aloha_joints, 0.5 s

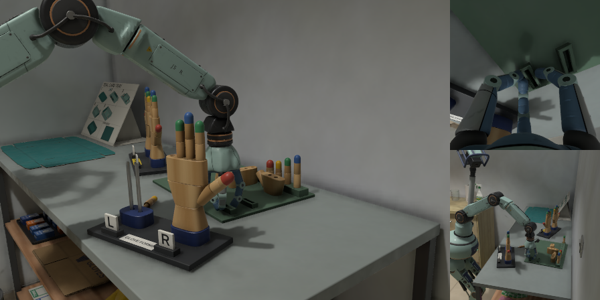R joints 13 44 74 2 53 49, 575 -142 25, 0 -1 -100, 44 -90 1, 13, tips 0 -11 147, 20 17 147, -6 0 140. Torso joints 252. Base. Camera 24 -882 372, 59 78 -22, 79 -61 -3
[0.232, 0.771, 1.287, 0.037, 0.926, 0.864, 0.09, 0.000, -0.011, 0.147, 0.020, 0.017, 0.147, -0.006, 0.000, 0.140, 0.252, 0.000, 0.000, 0.000]

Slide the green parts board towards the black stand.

[0.232, 0.773, 1.283, 0.038, 0.929, 0.866, 0.32, 0.000, -0.029, 0.146, 0.030, 0.017, 0.147, -0.023, 0.013, 0.146, 0.252, 0.000, 0.000, 0.000]
